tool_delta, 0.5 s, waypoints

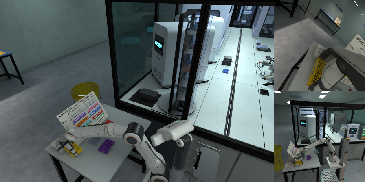R -518 1028 807, 5 100 6, -79 1 61, 119, tips 22 -4 177, 33 136 178, 9 137 178, -14 60 80, -31 59 72. Base. Camera 1094, 0 53 85, 100 1 0

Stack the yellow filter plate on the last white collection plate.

R514596498495507489485t500514501i500492501m500494500r500500500l501500500 B500500500
